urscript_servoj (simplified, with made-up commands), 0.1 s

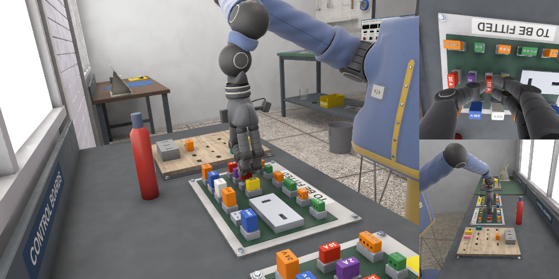R joints 123 11 -111 104 -67 28 89, 685 108 1009, 0 3 -100, -7 100 3, 8, tips 0 -16 176, 15 15 178, -15 15 178. Torso joints 577. Base. Camera 932 838 1330, -21 -93 -30, -96 25 -11
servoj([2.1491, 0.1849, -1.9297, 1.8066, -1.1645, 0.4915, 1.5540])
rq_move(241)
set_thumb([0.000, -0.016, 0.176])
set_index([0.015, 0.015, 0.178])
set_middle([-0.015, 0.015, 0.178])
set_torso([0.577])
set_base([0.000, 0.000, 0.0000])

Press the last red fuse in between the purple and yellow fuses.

servoj([2.1466, 0.1858, -1.9303, 1.8087, -1.1635, 0.4880, 1.5548])
rq_move(255)
set_thumb([0.000, 0.010, 0.163])
set_index([0.015, -0.005, 0.169])
set_middle([-0.015, -0.005, 0.169])
